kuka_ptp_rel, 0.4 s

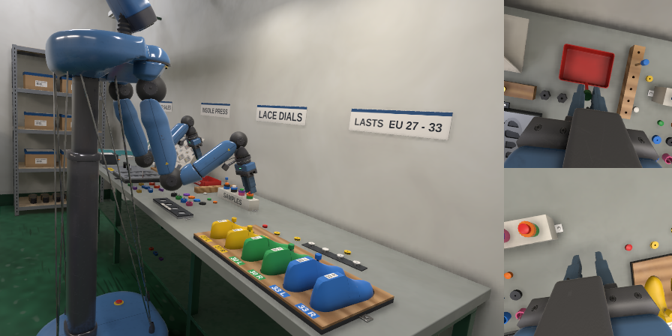R joints 23 9 121 1 -112 -23, 480 -379 125, 30 -11 -95, -1 -99 11, 28. L joints 4 16 121 0 -113 -4, 548 251 174, 41 3 -91, 1 -100 -3, 16. Torso joints 696. Base. Camera -379 -1532 436, 59 79 -15, 81 -58 9

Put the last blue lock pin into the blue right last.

R: PTP_REL {A1 -12.88, A2 1.50, A3 -2.43, A4 -0.84, A5 0.33, A6 12.82}
L: GRIP(0.3)
